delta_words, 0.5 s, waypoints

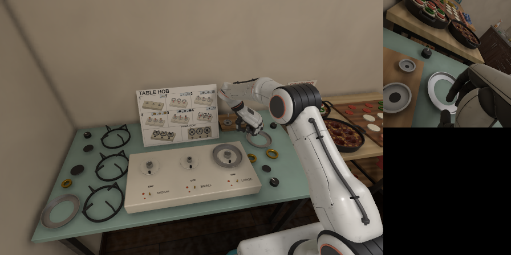R 310 724 759, 0 100 0, 97 -1 -23, 9, tips 24 45 154, 25 89 157, 9 62 106, -14 57 94, -31 55 84. Base. Camera 762, 0 67 74, 100 0 0

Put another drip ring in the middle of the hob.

R right 5 down 37 near 2 tipaway 0t500500500i500500500r500500500l500500500 B500500500
